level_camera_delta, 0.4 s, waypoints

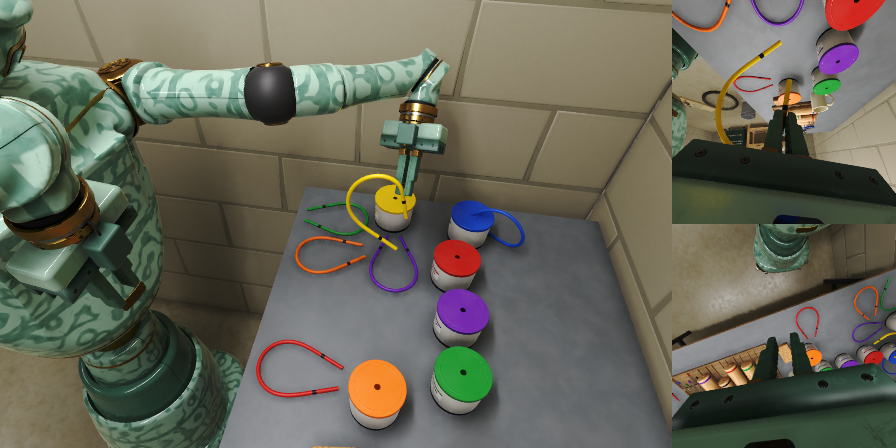R -245 407 284, 3 100 9, 27 -9 96, 18. L 130 535 596, -16 75 -64, 86 -21 -46, 6. Camera 805, 0 73 69, 100 0 0

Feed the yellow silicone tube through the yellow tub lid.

R500499500500500499500 L520500540513436525494
